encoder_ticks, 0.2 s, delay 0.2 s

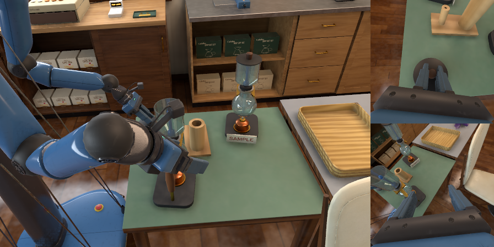R joints 34 21 108 45 -107 128, 562 -358 1134, 54 46 -71, 64 -77 0, 80. L joints 3 -22 98 14 -37 158, 420 197 815, 63 -12 -77, -19 -98 0, 21. Torso joints 786. Base. Camera 552 -797 1583, 2 77 -63, 100 -6 -4
2436,2285,3272,2564,835,3507,80,2077,1799,3161,2210,1621,3845,21,786,0,0,2048

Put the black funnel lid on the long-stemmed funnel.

2436,2286,3271,2563,835,3507,80,2015,1786,3340,2182,1457,3890,0,786,0,0,2048
